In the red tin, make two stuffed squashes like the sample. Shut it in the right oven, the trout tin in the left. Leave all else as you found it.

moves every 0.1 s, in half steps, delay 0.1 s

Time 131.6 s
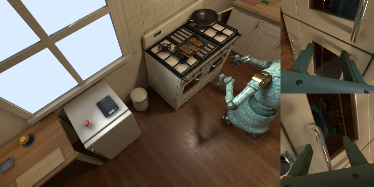C559 R736875574455564562537577448059e831865529 L682881520470564571475423559051e683855413

R604508507499506498500e592506495 L578480566500508500500
R605510509499506498500e595500496 L579480568500508500500
R604510507500508500500e596494490 L579480568499508498500
R604510507502508499500 L579480568501508497500
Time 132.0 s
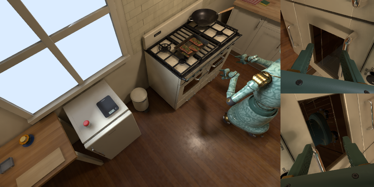C559 R758877575458564564535577446059e851865527 L699876534474564572479424561051e694867432

R604508507501506497500 L580480567502508499500
R604508507499506498500 L580480567500508500500
R602508505500508500500 L578480566500506500500
R602510505500508500500 L578480566500506500500
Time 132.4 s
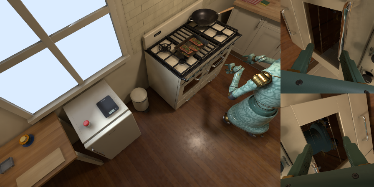C559 R780879577462564566532576444059e873859523 L717872549479565573482424562051e707871452

R601508506500508500500 L578480566500508500500
R602508508500506500500 L578480566502508499500
R604508507500506500500 L578480566502508499500
R604508507500508500500 L578478566500508500500
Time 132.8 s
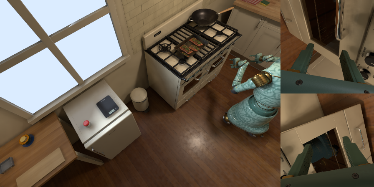C559 R803881578465564568529577443059e894845520 L734868564483565574485424563051e718869469

R604508507502508499500 L578480566500508500500
R586506505502506499500e557404499 L564484555502506499500
R545502502 L535490528502504499500
hold
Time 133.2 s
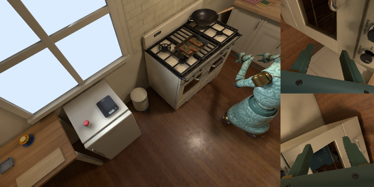C559 R822883579468564570527577442059e906827519 L749864577486564575489424563051e726865480

L497500499
hold
hold
hold
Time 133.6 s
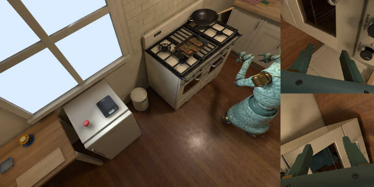C559 R822883579468564570527577442059e906827519 L749864577486564575489423563051e726865480

R498500501
hold
hold
hold
B500502502
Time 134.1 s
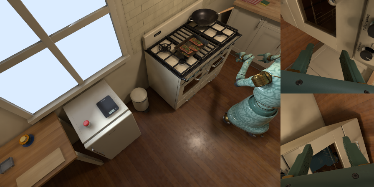C559 R822883579468564570527577442059e906827519 L749864577486564575489423563051e726865480

B500508511
B499519526
B499531541
B498540553
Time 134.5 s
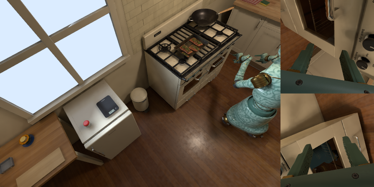C559 R805883577463564567531577444059e892827523 L732864570481564574484423562051e716865471

B498546563
B497551569
B497552571
B496552570
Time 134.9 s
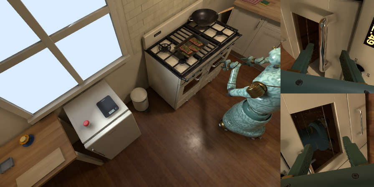C559 R757883565450564558542577451059e854827529 L687864543467564569472424558051e692865443

B497549566
B498543558
B498534547
B499524533
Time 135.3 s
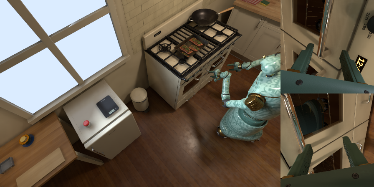C559 R718883546441564549550577459059e820827529 L653865512455564562462423552051e675865415

B500513517
hold
hold
hold
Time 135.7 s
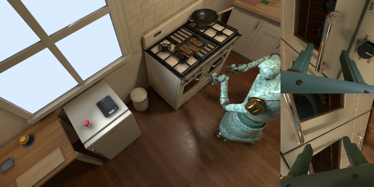C559 R712883543439564547551577461059e814827528 L648864507453564561461423551051e673865410

hold
hold
hold
L483524522
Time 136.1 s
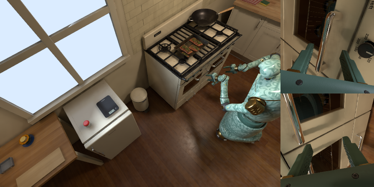C559 R712883543439564547551577461059e814827528 L648864507453564560461423551051e673865410

L464552542500500500497
L457562550
L461558548500500500493
L466548541
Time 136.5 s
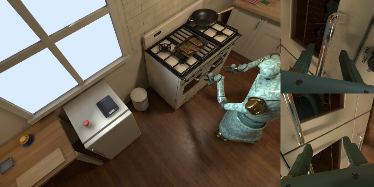C559 R712883543439564547551577461059e814827528 L640877517453565560460424551043e667861414

L473538534501500502495
L478530529
L480526525
L488516516
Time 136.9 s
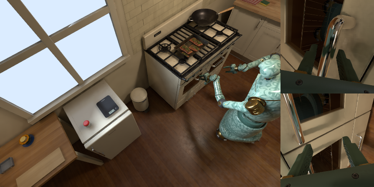C559 R712883543439564547551577461059e814827528 L635884523452564560460423551038e665857419

hold
L500498500
L500498500502502499479
L500498500
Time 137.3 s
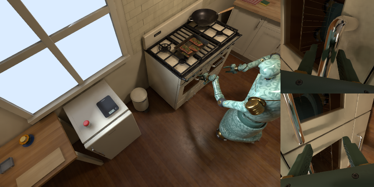C559 R712883543439564547551577461059e814827528 L634885524453564560461423551027e664856419

L500498500500500500500
hold
hold
L501500497500500500494
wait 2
L507500489500504500500
L513500479500508500500
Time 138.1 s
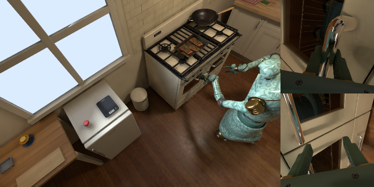C559 R712883543439564547551577461059e814827528 L634885524453564561461423550022e664856418

L520500467498512501500
L527500454498516501500
L529500446498520501500
L526500445500520500510
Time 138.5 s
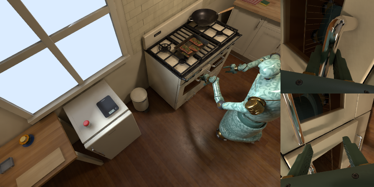C559 R712883543439564547551577461059e814827528 L638885517460564565466424555022e662861408

L524500433496520498504
L527502415494522497500
L523502401491522496500
L518504395491522496500
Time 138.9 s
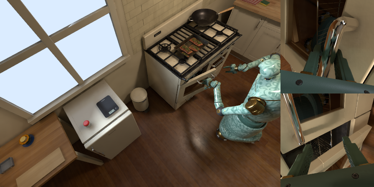C559 R712883543439564547551577461059e814827528 L644885502472567569475425562026e657865390

L510504397491520496500
L502504397489520497500
L493502397489522497503
L486502397489522497504
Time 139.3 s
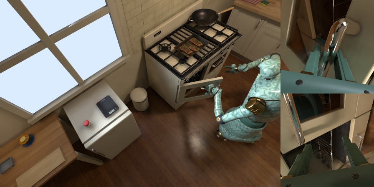C559 R712883543439564547551577461059e814827528 L646885480484572568484430570026e649861369

L480502398489522497500
L474502399490522499500
L465502400490522499500
L460502403490522499503
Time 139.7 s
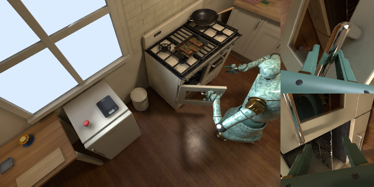C559 R712883543439564547551577461059e814827528 L641886458495577564495436576031e641847348

L453502407488520500500
L446500411488520500500
L439500415488522500500
L432500419489522502504
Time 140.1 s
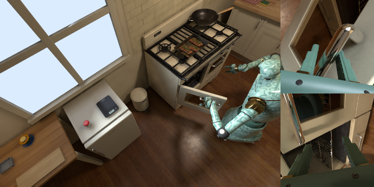C559 R712883543439564547551577461059e814827528 L631886439505581558508442581034e637830334

L428500424489520502500
L427500429491520501500
L418502434494522501500
L416502443496522500504
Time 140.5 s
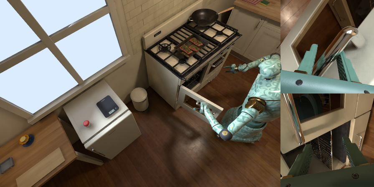C559 R712883543439564547551577461059e814827528 L615886423514585551522447582038e636822330

L414502451497520502500
L419500459498518501500
L428500468498516501500
L442500476498512501500
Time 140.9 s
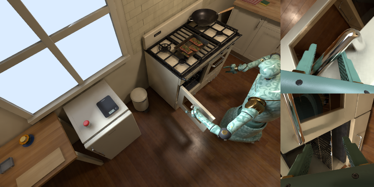C559 R712883543439564547551577461059e814827528 L597886413521585548534448578042e633824336

L457500486498510501500
L470500492500508500503
L484500496500504500500
hold
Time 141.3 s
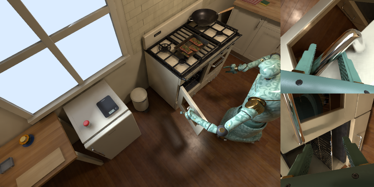C559 R712883543439564547551577461059e814827528 L588886410524585546540448575045e631826341

hold
hold
hold
hold
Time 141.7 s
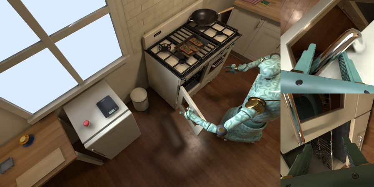C559 R712883543439564547551577461059e814827528 L588886410524586546540448576045e631826341

R471468494498500497484 L495474487500500500503
R442436488494500494476 L488450475500500500505
R432422482493500492500 L483438471500498500500
R435424480493500492500 L483436480500496500489
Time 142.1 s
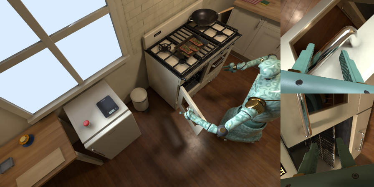C559 R703872541442568545553574458035e806835530 L586878406524586546540448576050e631822338

R437422479493498492500 L488430512497486499500
R439420475493498492500 L497424546497474499490
R444420472494500490500 L502426566496468500500
R450416469494500490500 L506426573496466500500
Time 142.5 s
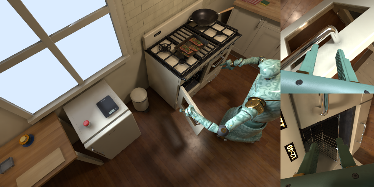C559 R689855535446574541558568455035e782843534 L584862413516587547527450583035e629817338

R452414470493500492500 L510428577497466499500
R456412468493500492500 L513430578497466499500
R457414465495500491500 L516432576497468499500
R455412466495500491500e411386538 L519432577497468499500
